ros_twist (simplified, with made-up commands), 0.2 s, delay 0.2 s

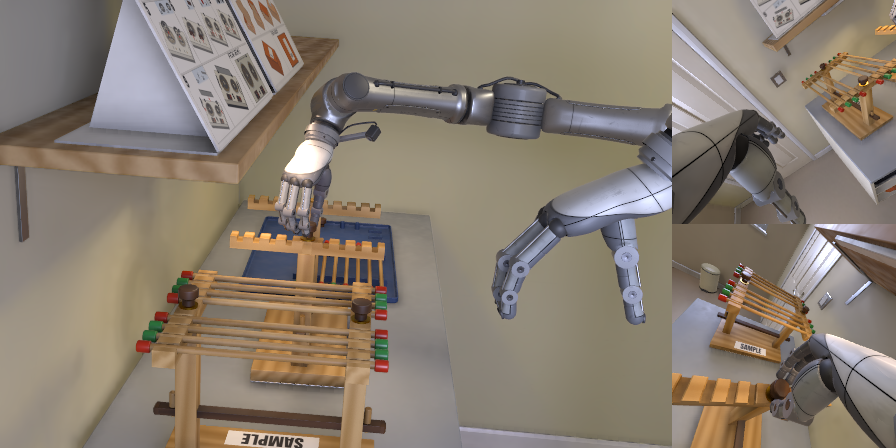R 829 -202 310, 0 0 -100, 40 92 0, 31, tips 15 27 134, 25 74 136, 6 74 135, -11 75 131. L 519 430 461, 0 0 -100, -100 0 0, 104, tips 9 10 133, 25 -112 135, 6 -113 135, -11 -113 131. Base. Camera 716 1145 755, 4 -95 -31, -100 -7 6

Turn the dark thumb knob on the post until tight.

right_twist: {linear: {x: -0.002, y: -0.001, z: 0.003}, angular: {x: -0.03, y: -0.04, z: -1.01}}
right_gripper: {position: 0.009}
right_thumb: {thumb_x: -0.001, thumb_y: 0.008, thumb_z: -0.007}
right_index: {index_x: -0.002, index_y: -0.012, index_z: -0.004}
right_middle: {middle_x: 0.000, middle_y: 0.000, middle_z: 0.000}
right_ring: {ring_x: 0.000, ring_y: -0.014, ring_z: 0.000}
left_twist: {linear: {x: 0.000, y: 0.000, z: 0.000}, angular: {x: 0.00, y: 0.00, z: 0.00}}
left_gripper: {position: 0.104}
left_thumb: {thumb_x: 0.000, thumb_y: 0.000, thumb_z: 0.000}
left_index: {index_x: 0.000, index_y: 0.000, index_z: 0.000}
left_middle: {middle_x: 0.000, middle_y: 0.000, middle_z: 0.000}
left_ring: {ring_x: 0.000, ring_y: 0.000, ring_z: 0.000}
cmd_vel: {linear: {x: 0.000, y: 0.000}, angular: {z: 0.00}}
